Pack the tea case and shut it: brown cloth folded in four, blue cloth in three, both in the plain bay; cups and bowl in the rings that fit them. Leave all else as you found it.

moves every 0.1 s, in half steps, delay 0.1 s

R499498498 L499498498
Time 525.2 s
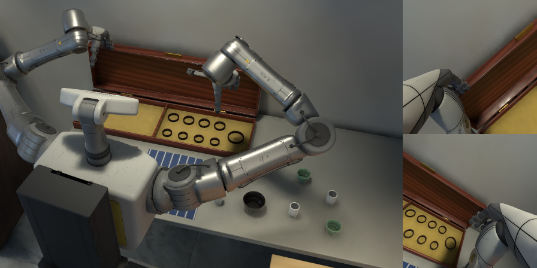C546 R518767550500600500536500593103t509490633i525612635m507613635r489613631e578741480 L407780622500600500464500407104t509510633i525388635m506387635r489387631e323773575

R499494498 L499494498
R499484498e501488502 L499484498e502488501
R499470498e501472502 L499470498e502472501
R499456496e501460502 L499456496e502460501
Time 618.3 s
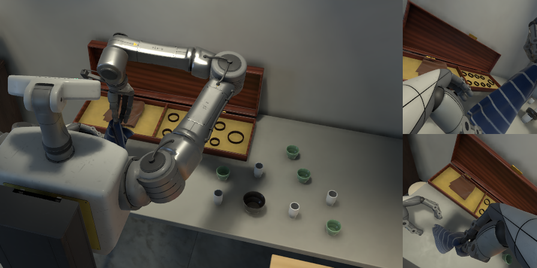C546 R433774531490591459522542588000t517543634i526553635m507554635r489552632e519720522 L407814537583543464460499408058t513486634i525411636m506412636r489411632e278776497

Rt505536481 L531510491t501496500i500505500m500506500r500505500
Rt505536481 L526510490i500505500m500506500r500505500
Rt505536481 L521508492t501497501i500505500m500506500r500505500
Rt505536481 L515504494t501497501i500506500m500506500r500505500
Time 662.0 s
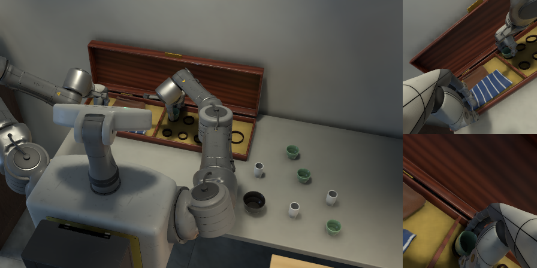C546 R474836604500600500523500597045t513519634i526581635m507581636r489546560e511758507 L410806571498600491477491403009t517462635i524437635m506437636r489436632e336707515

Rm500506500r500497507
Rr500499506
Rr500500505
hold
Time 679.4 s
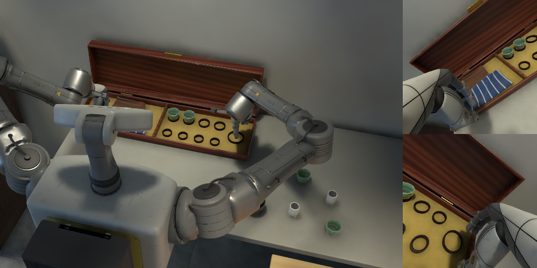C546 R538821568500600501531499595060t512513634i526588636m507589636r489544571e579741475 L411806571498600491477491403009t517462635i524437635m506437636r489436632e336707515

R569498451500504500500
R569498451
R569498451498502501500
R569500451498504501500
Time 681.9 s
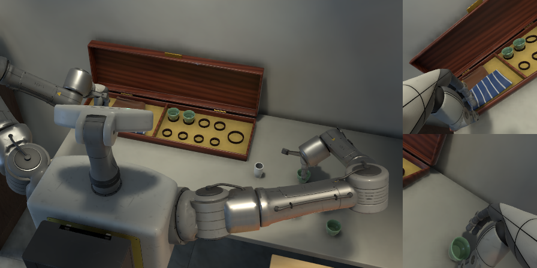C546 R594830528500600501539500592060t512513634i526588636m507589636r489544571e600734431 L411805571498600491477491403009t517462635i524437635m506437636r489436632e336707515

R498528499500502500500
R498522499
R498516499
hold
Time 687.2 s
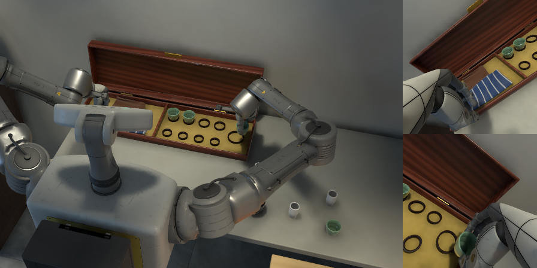C546 R538819571500600500530500596040t514521634i525577635m506577635r489546560e578741477 L411806571498600491477491403009t517462635i524437635m506437636r489436632e336707515

R441498542502498499500t498515497
R441498540502496499500t498515497
R443498540t498515497
R445498539502498499500t498515497
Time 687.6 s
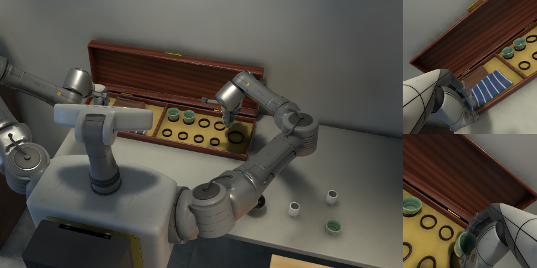C546 R526819580500600500527500596040t514521634i525577635m506577635r489546560e568743486 L411806571498600491477491403009t517462635i524437635m506437636r489436632e336707515

R447500539502498499500t498515497
R449498538502496499500t498515497
R451506537t498515497
R450522535500498500500t498515497
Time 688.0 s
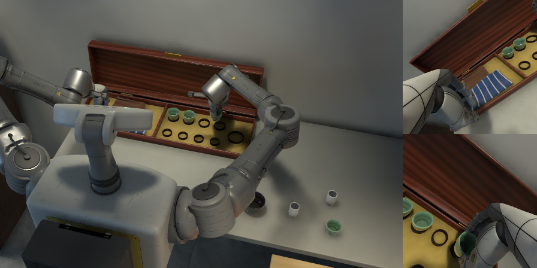C546 R513819590500600500525500597040t514521634i525577635m506577635r489546560e553746496 L410806571498600491477491403009t517462635i524437635m506437636r489436632e336707515

R458534529500498500500t497515497m501494498
R474538518t497515497
R488536508502498501500t497515497
R498530499t497515497
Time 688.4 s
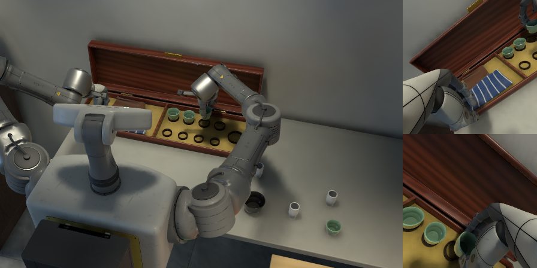C546 R505826596500600499524501597040t514521634i526577635m507577635r489546560e545750500 L410806571498600491477491403009t517462635i524437635m506437636r489436632e336707515

R501520498t497515497
Rt497515497
Rt497515497
Rt497515497
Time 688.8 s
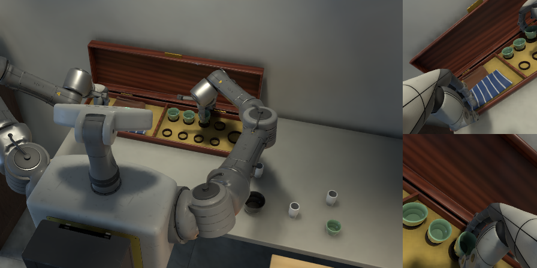C546 R505831597500600500523500597040t514521634i526577635m508577635r489546560e543753500 L411806571498600491477491403009t517462635i524437635m506437636r489436632e336707515

Rt497515497
Rt497515497i499493499
Rt497515497
R503498495t497515497
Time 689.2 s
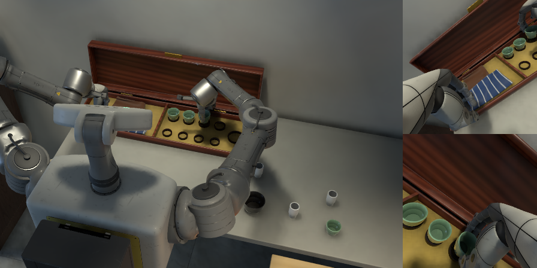C546 R505831597500600500523500597040t514521634i526577636m508577635r489546560e543753500 L410806571498600491477491403009t517462635i524437635m506437636r489436632e336707515

R505498496t497515497
Rt497515497
Rt497515497
Rt497515497
Rt497515497
R501500496t497515497
R501504498t497515497
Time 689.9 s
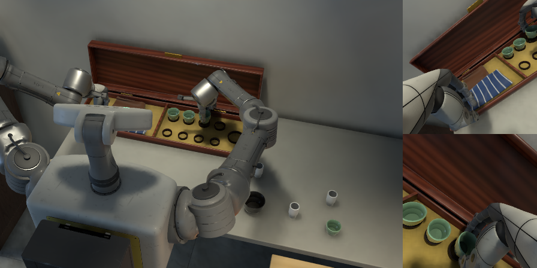C546 R505831597500600500523500597040t514521634i526577636m508577635r489546560e544753500 L410806571498600491477491403009t517462635i524437635m506437636r489436632e336707515

R499510498t497515497
R499514498t497515497
R501514498t497515497
R501512498t497515497
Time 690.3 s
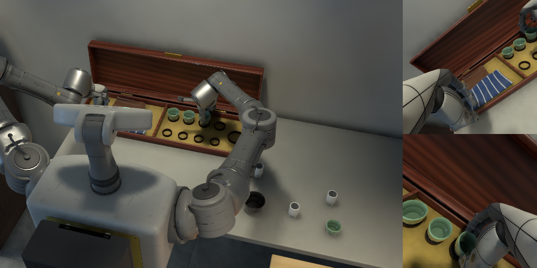C546 R505834597500600500523500597040t514521634i526577636m508577635r489546560e542755500 L410806571498600491477491403009t517462635i524437635m506437636r489436632e336707515

R501510496t497515497
R501506496t497515497
R501502498t497515497
Rt497515497
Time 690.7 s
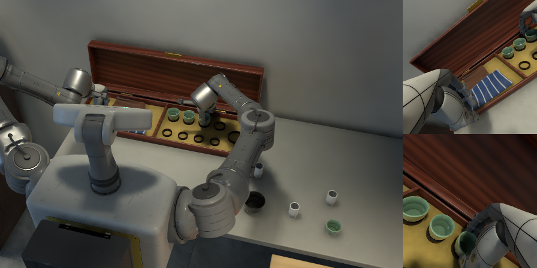C546 R505835597500600500523500597040t514521634i526577636m508577635r489546560e542756500 L410806571498600491477491403009t517462635i524437635m506437636r489436632e336707515

Rt497515497
Rt497515497
Rt497515497
Rt497515497
Rt497513498i499494499m499494499
Rt499505499i500497499m500498499
Rt500499500i500501500m501500500
Rm501501500
Ri500501500m500501500
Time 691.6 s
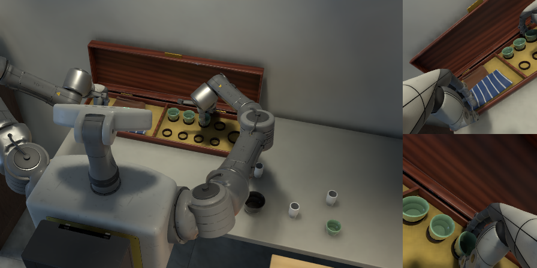C546 R505836597500600500523500597042t513520634i526578635m508578635r489546560e542756500 L410806571498600491477491403009t517462635i524437635m506437636r489436632e336707515

Rt500499500i500501500m500501500
R501498496t500498500i500503500m500503500
Rt499494500i500507500m500507500r500499502
Rt499492500i500510500m499510500r500499505
Rt499495500r500497507
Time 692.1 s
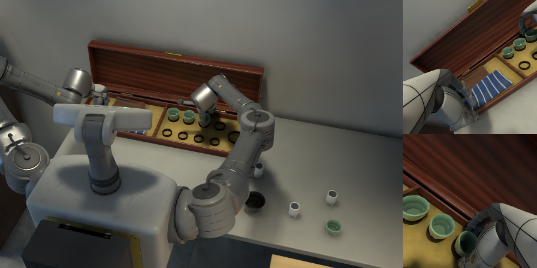C546 R505836597500600500523500597051t513516634i526583636m508583635r489546561e542756500 L410806571498600491477491403009t517462635i524437635m506437636r489436632e336707515

Ri500504500r500498507
Rr500499505
Rr500500504
hold
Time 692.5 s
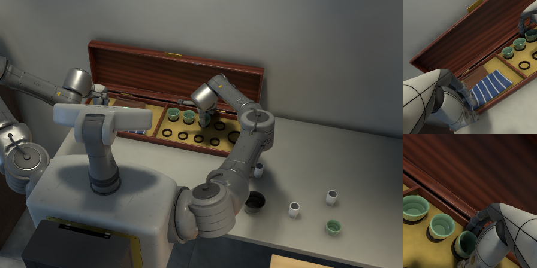C546 R505836597500600500523500597061t512512634i526589636m507589635r489543570e542756500 L410806571498600491477491403009t517462635i524437635m506437636r489436632e336707515

R501496498
R501484498
R501466496
R505450490500502500500
R512442484500504500500
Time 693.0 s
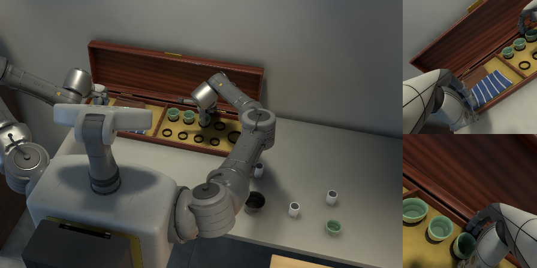C546 R505833597500600500523500597061t512512634i526589636m507589635r489543571e543754500 L410806571498600491477491403009t517462635i524437635m506437636r489436632e336707515

R526446469500504500500
R538454453500504500500
R546472445498506501500
R546488443498506501500
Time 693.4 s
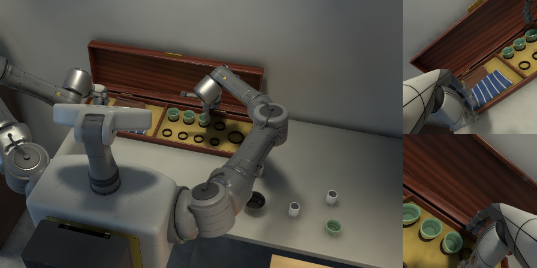C546 R511821590500600501527499596061t512512634i526589636m507589635r489543571e556745495 L410806571498600491477491403009t517462635i524437635m506437636r489436632e336707515

R544498443498504501500
R546500443498504501500
R550500442498504501500
R550498442498504501500
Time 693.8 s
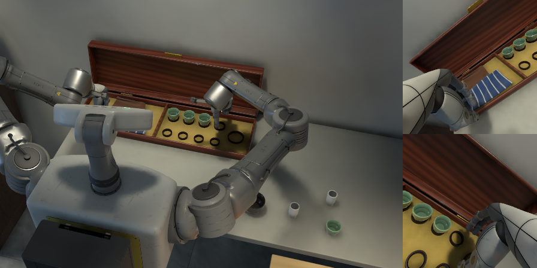C546 R521821578500600501530499595061t512512634i526589636m507589635r489543571e568743487 L410806571498600491477491403009t517462635i524437635m506437636r489436632e336707515

R549498440498504501500
R550498437500506500500
R552498437
R552498437498504501500
